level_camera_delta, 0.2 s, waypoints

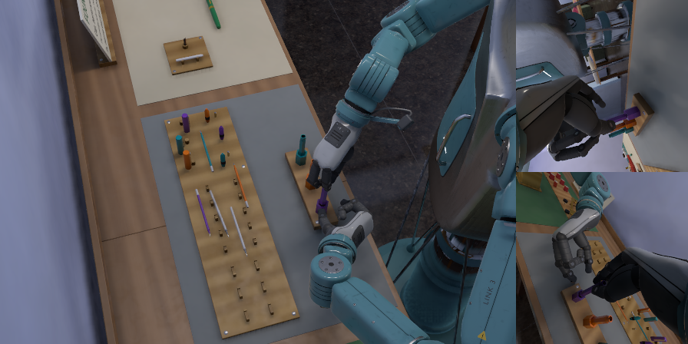R 137 980 663, -4 100 -4, -70 -5 -71, 3, tips 15 36 124, 22 54 126, 4 55 125. L 150 1013 621, -34 47 82, -91 5 -41, 19, tips 15 -23 124, 15 -71 125, 6 -44 74. Base. Camera 1097, 0 82 57, 100 0 0

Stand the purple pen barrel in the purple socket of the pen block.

R500512500499498500497t501507498i499494498m500496498 L500500500500500500499t500500500i500500500m501500501 B500500500
